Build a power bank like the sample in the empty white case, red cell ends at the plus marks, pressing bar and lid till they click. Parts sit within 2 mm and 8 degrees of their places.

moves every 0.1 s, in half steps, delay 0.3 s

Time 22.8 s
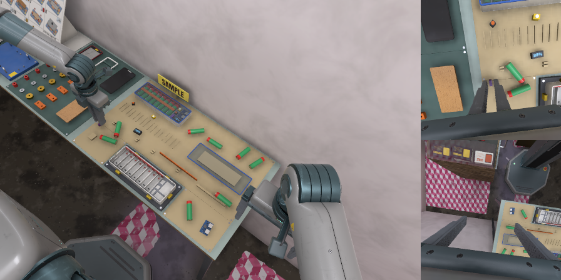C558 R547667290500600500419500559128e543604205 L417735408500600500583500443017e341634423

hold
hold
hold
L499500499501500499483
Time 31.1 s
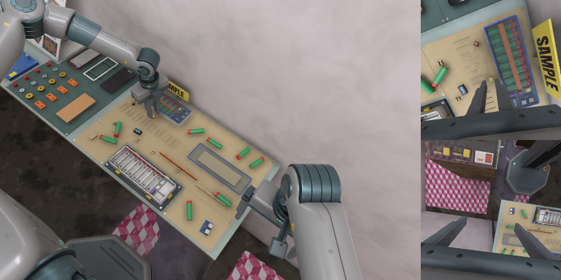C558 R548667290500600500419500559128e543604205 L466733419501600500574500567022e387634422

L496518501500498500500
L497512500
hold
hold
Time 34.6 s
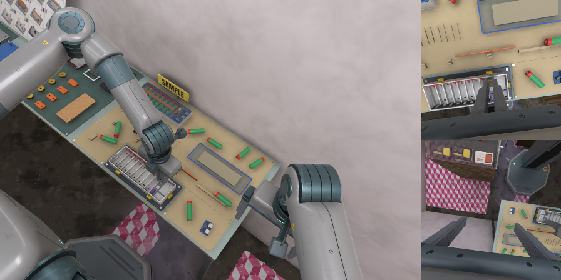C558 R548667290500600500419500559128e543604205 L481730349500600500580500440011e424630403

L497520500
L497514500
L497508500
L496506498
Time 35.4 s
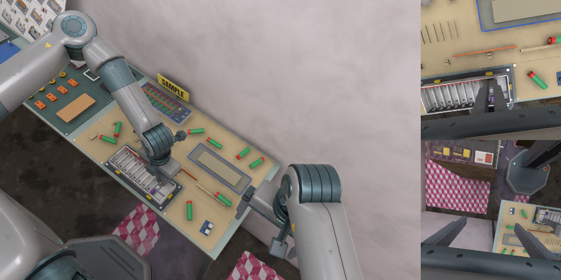C558 R548667290500600500419500559128e543604205 L481734349500600500580500440011e425633403

hold
hold
L497498500500500500510
L497498500500500500506
hold
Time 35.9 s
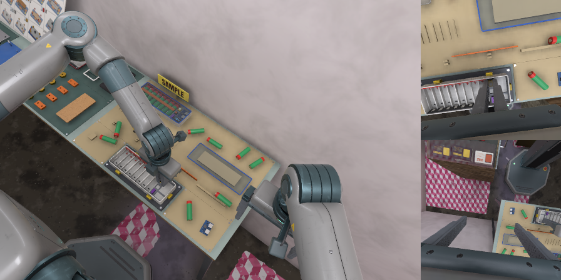C558 R548667290500600500419500559128e543604205 L481734349500600500580500440011e425633403

hold
hold
hold
L496472504500498500500
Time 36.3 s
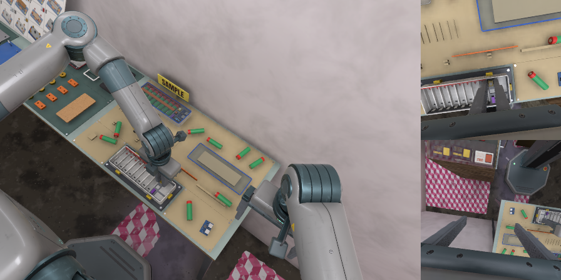C558 R548667290500600500419500559128e543604205 L481734349500600500580500440017e425633403

L490450515500496500500
L475438552500488500500
L458442589500478500500
L443458626500468500500
L433472647500462500500e375482563
L428484657500460500500e371490559
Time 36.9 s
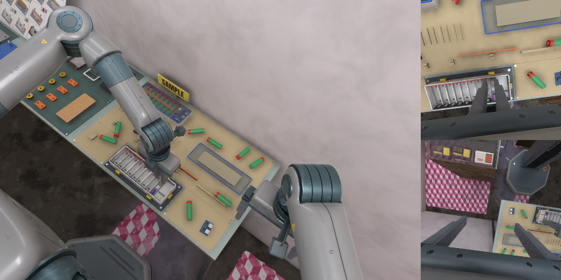C558 R548667290500600500419500559128e543604205 L480729351500600500581500442017e422630405

L427490658500460500503e374496551
L427494658500460500500
L425498659501460501500
L427500661501460501500
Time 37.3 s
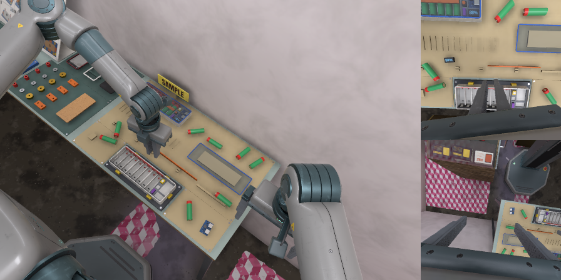C558 R547667290500600500419500559128e543604205 L471723373500600500591500458017e403626415

L427502661501460501500
L427508661501460499500e405518519
L428514657501460499500e415522515
L434526640503464500500e436526511
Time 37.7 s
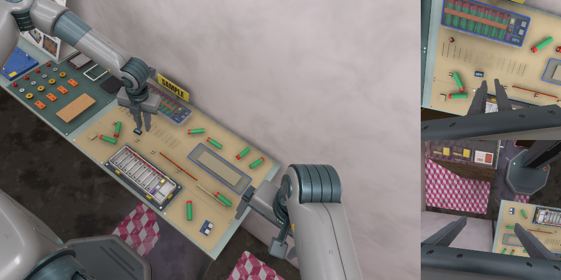C558 R548667290500600500419500559128e543604205 L460723399500600499598500479020e382627422

L443536617501470501500e456530509
L458546584501480501500
L473548553501486501500
L485536528
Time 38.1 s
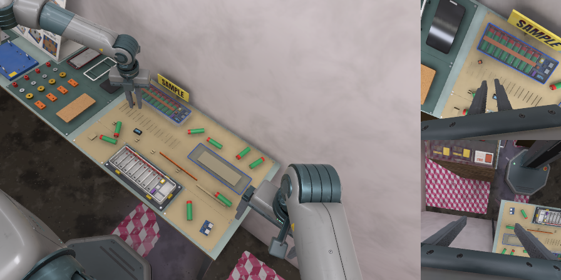C558 R548667290500600500419500559128e543604205 L449725424500600499600500501020e368631424

hold
hold
L499500501501500499500
hold
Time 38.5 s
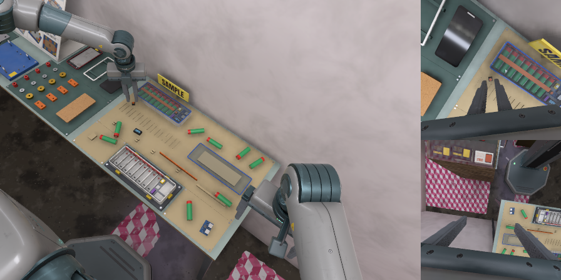C558 R548667290500600500419500559128e543604205 L444733435499600499599501511020e364636426

hold
L499512499500502500500
L499524499
L499530499500502500500
L497526500
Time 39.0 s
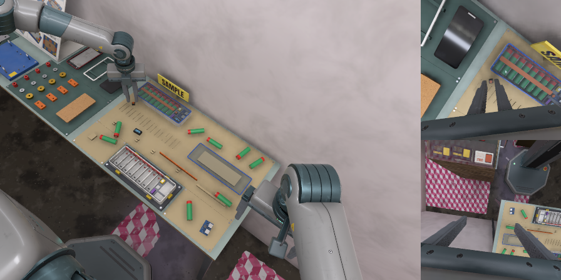C558 R548667290500600500419500559128e543604205 L444733435500600500599500511020e364636426

L496518498
L497510497
L499504499
hold
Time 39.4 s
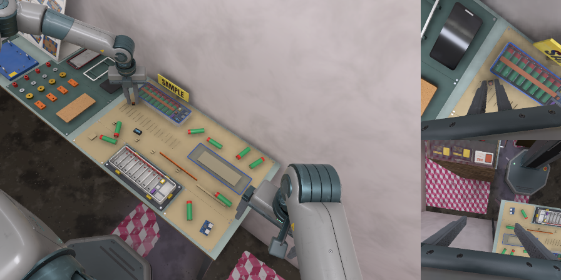C558 R548667290500600500419500559128e543604205 L444737435500600500599500510020e365638426

hold
L497500500500502500486
hold
hold
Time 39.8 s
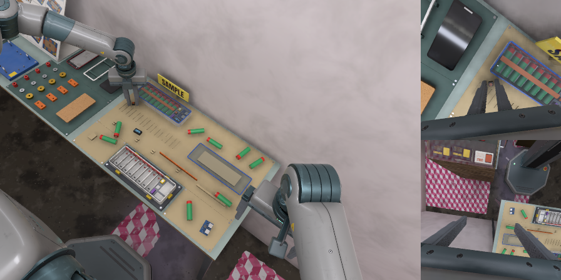C558 R548667290500600500419500559128e543604205 L444739435500600500599500510020e365639426

hold
hold
hold
L500472494
L505446485501502499500
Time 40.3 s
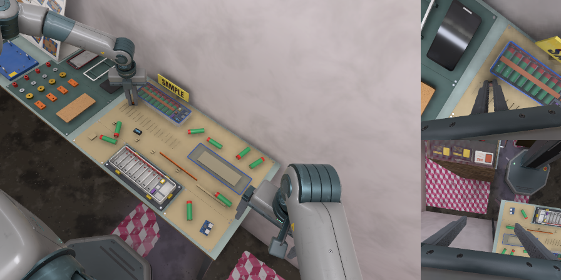C558 R548667290500600500419500559128e543604205 L444739435500600500600500509011e365639426

L518430450501510499500
L531432410500520500500e527454491
L544448372500530500500
L553464350499534501500
L558480340499538501500
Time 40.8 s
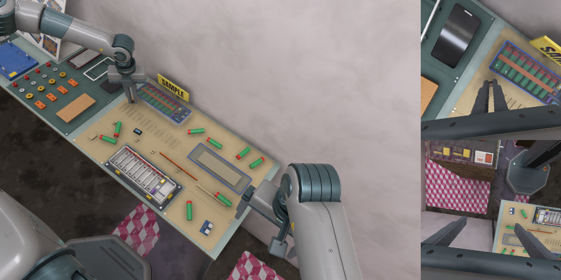C558 R547667290500600500419500559128e543604205 L445733433500600500600500508011e365636426

L558490335497538500500
L559494333497538500500e605486477
L559496333499538499500e617488469
L559498333499540499500e625490461
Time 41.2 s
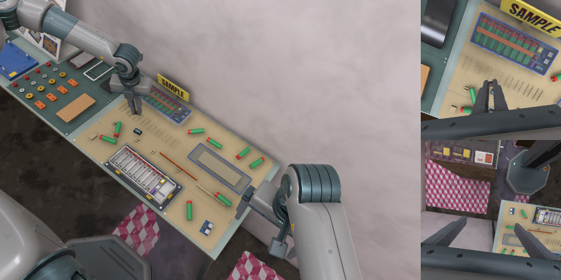C558 R548667290500600500419500559128e543604205 L453726411500600501600500491011e374630424

L558500335499540499500
L558502335499538499500
L555504337499538499500
L551508350499534499500
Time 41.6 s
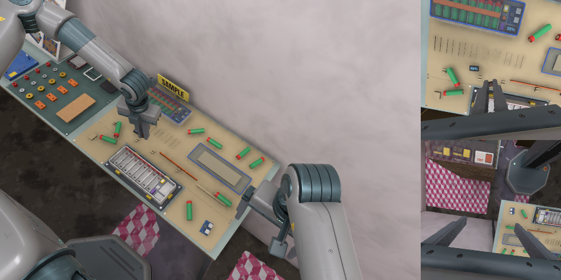C558 R548667290500600500419500559128e543604205 L463726385500600501595500470011e392627419

L544512370499530501500
L535518398499524499500
L525522424499518499500e566514456
L514518454e539512474
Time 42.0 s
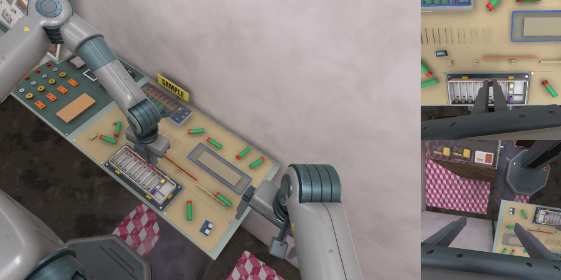C558 R548667290500600500419500559128e543604205 L472726359500600501587500450011e412627410

hold
hold
hold
hold
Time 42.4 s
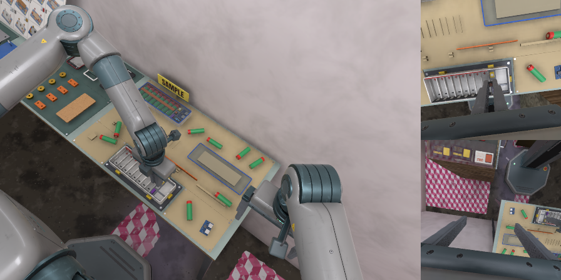C558 R548667290500600500419500559128e543603205 L478730345500600500581500441011e424630403

L497510500
L497520500
L497520500
L497514500
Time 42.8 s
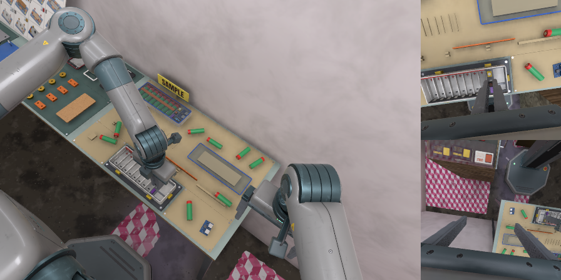C558 R548667290500600500419500559128e543604205 L478730344500600500580500440011e425630402

L497508500
L497506500
hold
hold
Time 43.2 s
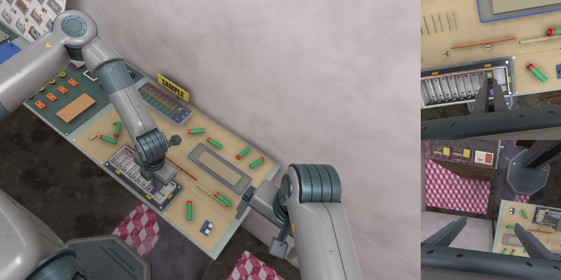C558 R548667290500600500419500559128e543604205 L478733344500600500580500440011e426632402

hold
hold
L497500500500500500510
L497498500500500500506
hold
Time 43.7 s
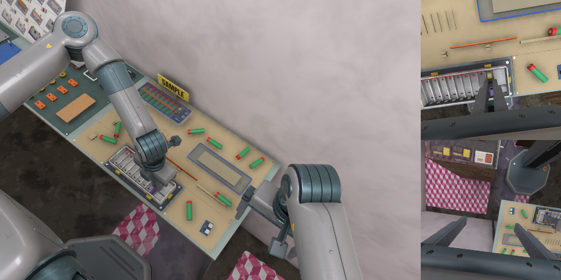C558 R548667290500600500419500559128e543604205 L478734344500600500580500440011e426633403

hold
hold
hold
L494478506500506500500
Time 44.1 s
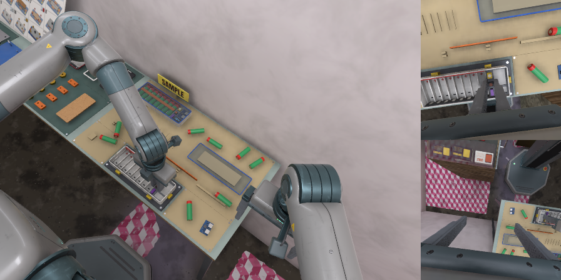C558 R548667290500600500419500559128e543604205 L478734344500600500580500440017e426633403

L488458517500514500500
L475452552500538500500
L458460587500564500503
L445474619500586500500
L436486638500598500503e375498569
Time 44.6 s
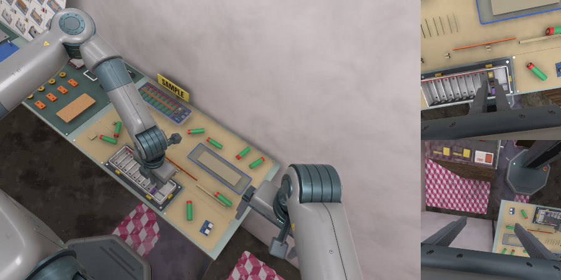C558 R548667290500600500419500559128e543604205 L477731346500600500577500437017e424631403

L430492647500606500500
L428496648501610501503
L430500647503610500500
L431506643503606500500
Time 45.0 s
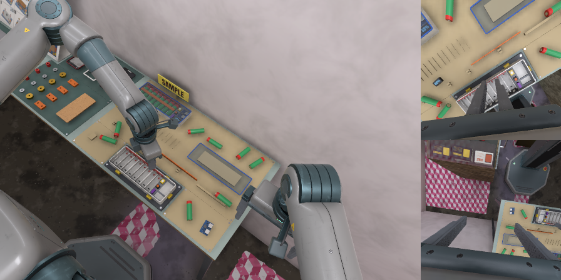C558 R547667290500600500419500559128e543604205 L469727365500600500541499409023e409629413

L437514629500596500500
L446522609500580500500e420522521
L460532580500560500500e449522513
L475536555503540500500e470526509
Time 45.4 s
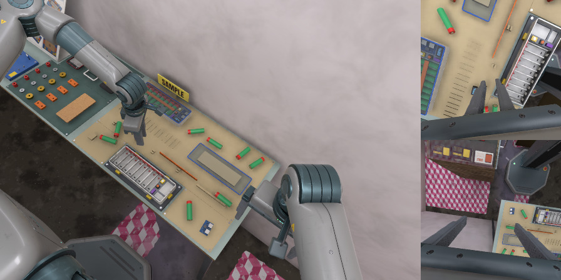C558 R548667290500600500419500559128e543604205 L459727388500600500483500401026e388631421

L484528529503524500500e486522505
L491516514e499512501
Le503506500
hold
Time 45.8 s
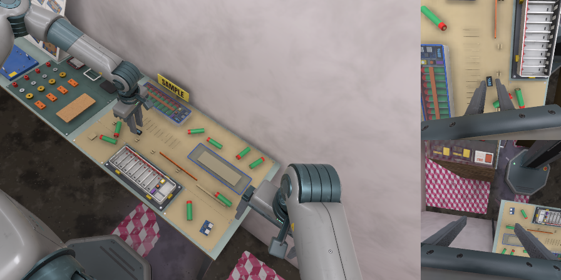C558 R548667290500600500419500559128e543604205 L453732401500600500452500412026e376635424

hold
hold
L499510499500498500500
L499520499
L499524499
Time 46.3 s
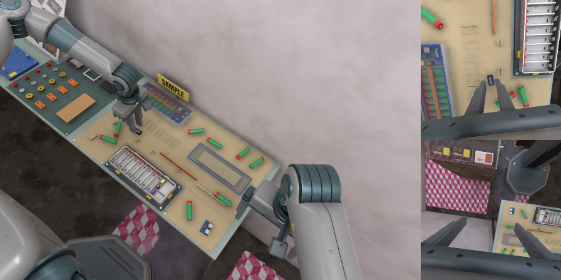C558 R548667290500600500419500559128e543604205 L452733402500600500449500414026e375637425

L500520500
L500514500
L499510499
hold
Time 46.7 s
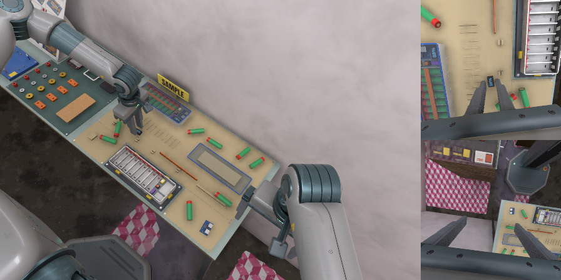C558 R548667290500600500419500559128e543604205 L452736402500600500450500413026e376638425

hold
hold
L497498500500500500483
hold
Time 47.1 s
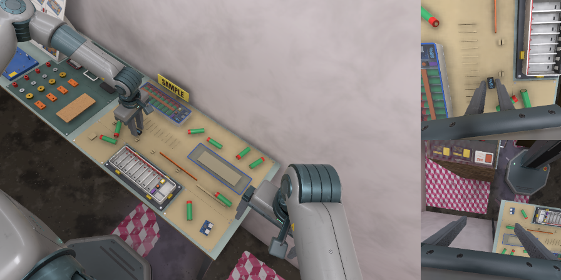C558 R548667290500600500419500559128e543604205 L453738402500600500450500413026e377640425

hold
hold
hold
hold
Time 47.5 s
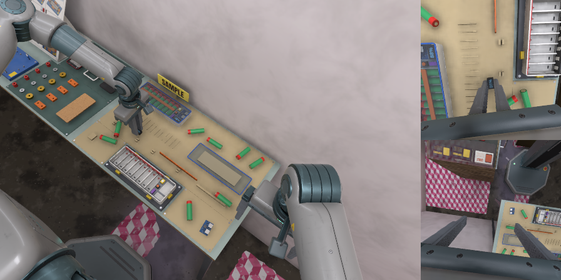C558 R548667290500600500419500559128e543604205 L453738402500600500450500413016e377640425

L499472493
L503444483497500500500
L518426450496502501500
L533424410493504504500e556456483
L550442373490506507500e595462473
L560462349488508508500
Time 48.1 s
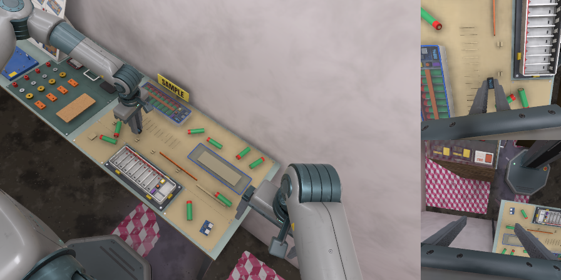C558 R548667290500600500419500559128e543604205 L453733400500600500450500413016e377638425

L564480338486508508500
L564490332486510508500
L564498332486510508500
L562502333486510508500e633516437
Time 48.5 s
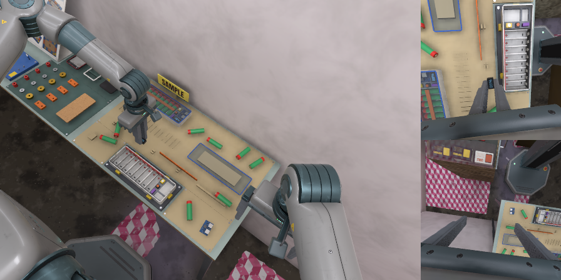C558 R548667290500600500419500559128e543604205 L461725381496600495447494415016e389631421

L558506346487508507500
L552510366489506505500
L538518395491504503500
L527524424494504503500
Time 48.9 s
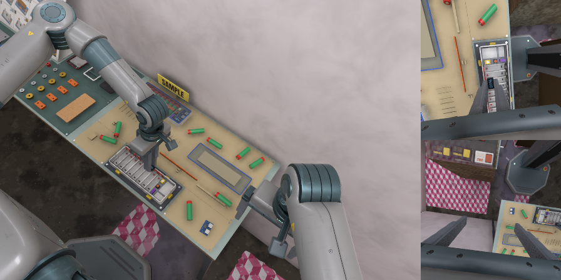C558 R548667290500600500419500559128e543604205 L472724354491599488444485419016e410633413

L515518455496502501500
hold
L502502490
L499500496
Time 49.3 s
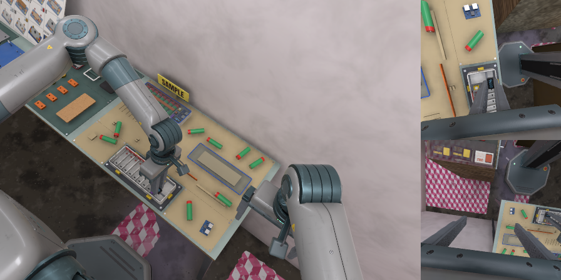C558 R548667290500600500419500559128e543603205 L479727338487598484442480421016e425636404

hold
hold
L499512501
L500522503
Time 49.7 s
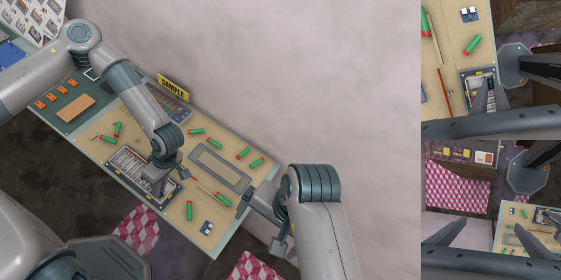C558 R548667290500600500419500559128e543603205 L479728336487598483442479421016e428638402

L500522503
L499516501
L497510500
L497506500
hold
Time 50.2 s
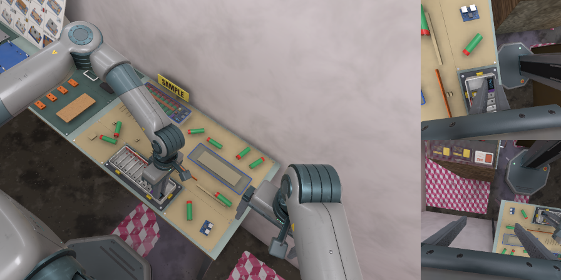C558 R548667290500600500419500559128e543604205 L480731336487598483442479421016e428640402

hold
hold
hold
hold
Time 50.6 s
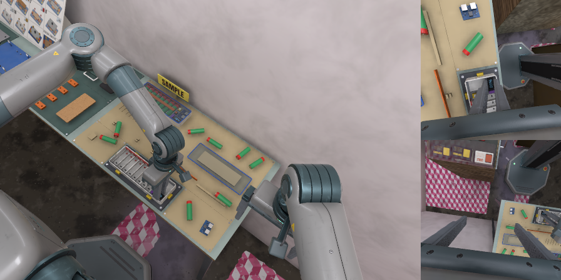C558 R548667290500600500419500559128e543604205 L480733336487598483442479421016e428641402

hold
L497496500500500500510
L497496500500500500506
hold
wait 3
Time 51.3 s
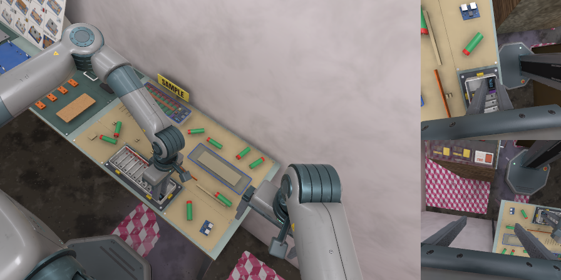C558 R548667290500600500419500559128e543604205 L480732336487598483442479421022e428641402

L500476503501498499500
L504454513501496499500
L517442547503484497500
L532444583506470494500
L546458619509458495500
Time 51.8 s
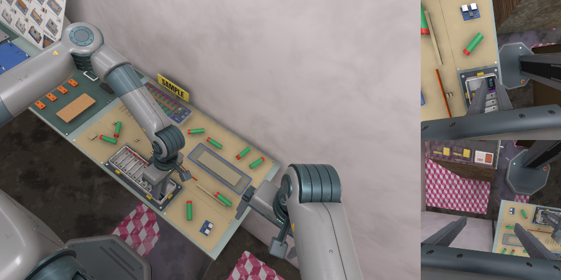C558 R548667290500600500419500559128e543604205 L480731337488598484442479421022e428640402

L556472640511452495503e461476523
L560486650511448495500e476486515
L563492656514446495503
L563496656514446495500
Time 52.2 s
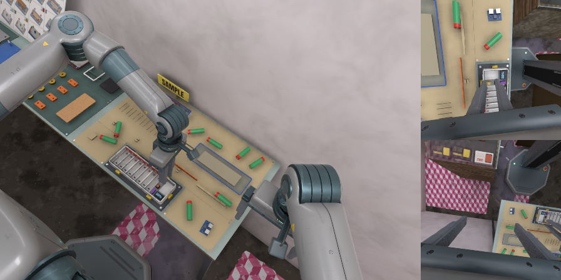C558 R547667290500600500419500559128e543604205 L486723350492599485455483412022e423635405

L562500659516446496500
L561506657514446498500
L558516651516448499500
L550530631514454500500
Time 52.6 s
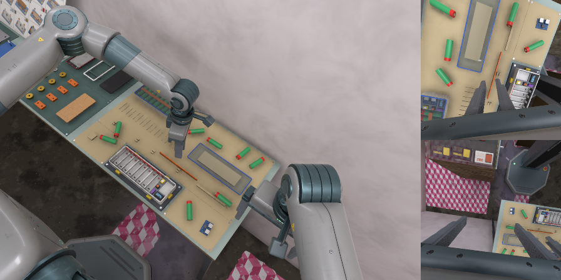C558 R548667290500600500419500559128e543604205 L496722374498599490483490402026e419633407

L541542604513464499500
L528552570510476499500
L516552543507484499500
L507540521
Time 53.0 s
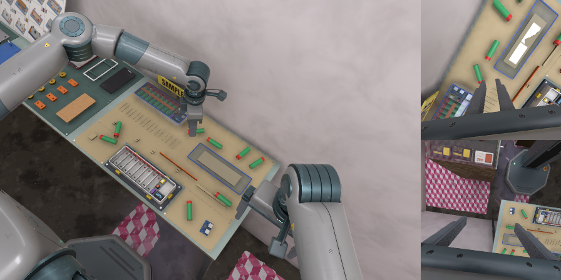C558 R548667290500600500419500559128e543604205 L505725398499600497510497401026e422636406

hold
hold
hold
hold
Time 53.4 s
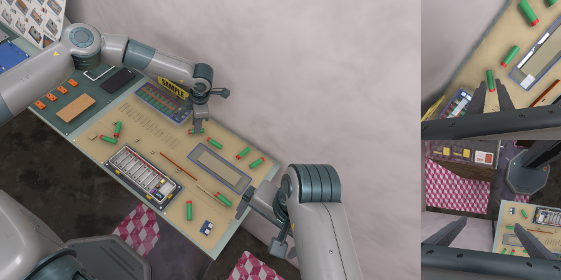C558 R548667290500600500419500559128e543604205 L509732405500600500519500402026e426643404

hold
L496510498
L496520498
L496526498
L496522498
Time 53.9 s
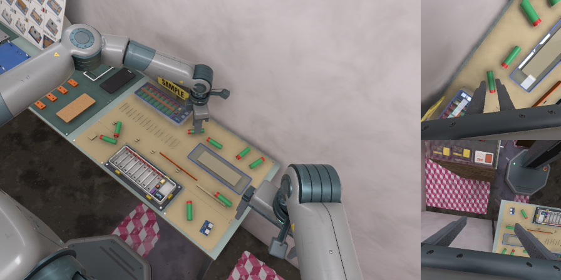C558 R548667290500600500419500559128e543604205 L509733405500600500519500402026e426643404

L497514500
L497506500500500500483
hold
hold
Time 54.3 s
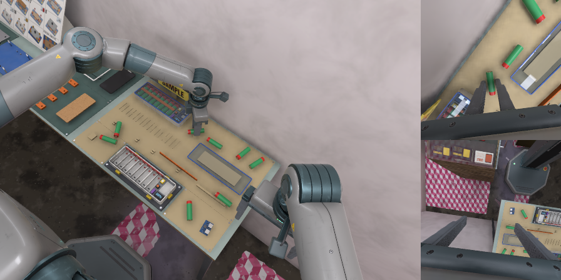C558 R548667290500600500419500559128e543604205 L508737405500600500519500402026e426645404

hold
L496494498500502500500
L494474494500506500500
L489450488500514500500
L471434470500542500500
L453430448500570500500e461444520
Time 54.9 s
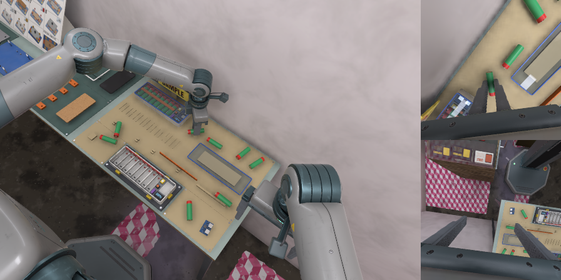C558 R548667290500600500419500559128e543604205 L508738405500600500519500402017e426646404

L435444429500594500500e453450526
L429460419499608501500e454462524
L424478415499614501500e458478523
L423488413499616501500e464488520
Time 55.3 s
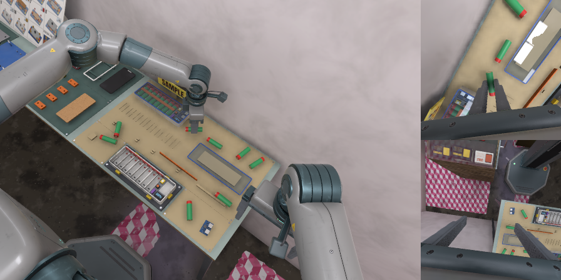C558 R548667290500600500419500559128e543604205 L504728400500600501494501400017e420637407

L423494413499618501500e466492519
L424496412499618501500
L423498413499618501500
L423500413499618501500
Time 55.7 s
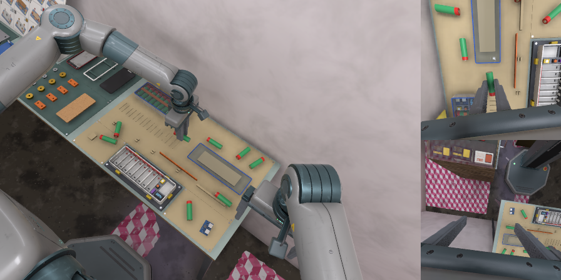C558 R548667290500600500419500559128e543604205 L494725388501600501444501417017e415634410

L423500413499618501500
L423502413499616501500e494504503
L424506415500614503500e499502501
L430510420500608503500e504504499
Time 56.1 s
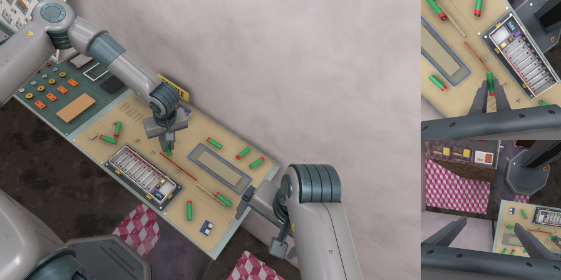C558 R548667290500600500419500559128e543604205 L482724375501600501405501469017e410633413

L439518433499590501500e509514497
L453524448499570501500e509514497
L468520467499544501500e507514499
hold
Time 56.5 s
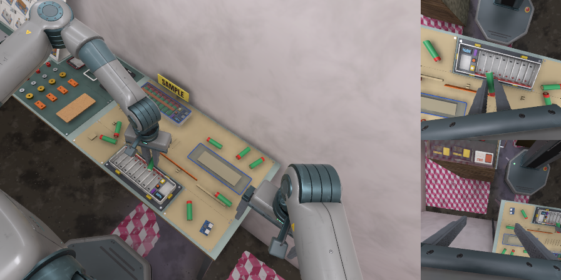C558 R548667290500600500419500559128e543604205 L471725361500600501405500532017e409633414

hold
hold
hold
hold
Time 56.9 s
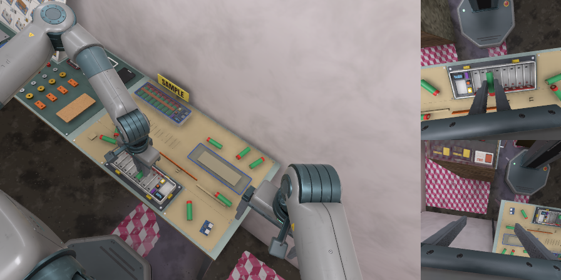C558 R548667290500600500419500559128e543604205 L465729355500600500419500559017e410635413

L497514500
L497528500
L497534500
L497530500
L499520499
